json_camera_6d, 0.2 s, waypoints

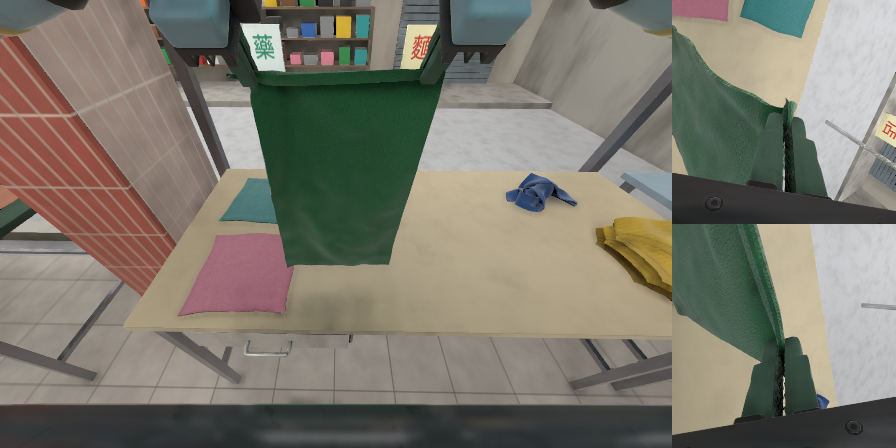R 121 -198 290, 0 9 100, 0 -100 9, 4. L -113 -194 290, 1 9 100, 1 -100 9, 4. Base. Head 0 45. Camera 1398, 0 -71 -71
{"right": {"position": [0.121, -0.198, 0.290], "rotation": [-1.000, -0.003, 0.000, 0.003, -0.996, 0.086], "gripper": 0.004}, "left": {"position": [-0.113, -0.194, 0.290], "rotation": [-1.000, -0.006, 0.007, 0.006, -0.995, 0.095], "gripper": 0.004}, "base": [0.000, 0.000, 0.000], "head": [0.001, 0.785]}

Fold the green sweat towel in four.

{"right": {"position": [0.123, -0.199, 0.290], "rotation": [-1.000, -0.006, -0.005, 0.006, -0.996, 0.084], "gripper": 0.000}, "left": {"position": [-0.113, -0.196, 0.291], "rotation": [-1.000, -0.002, 0.008, 0.002, -0.996, 0.092], "gripper": 0.002}, "base": [0.000, 0.006, 0.000], "head": [0.000, 0.786]}
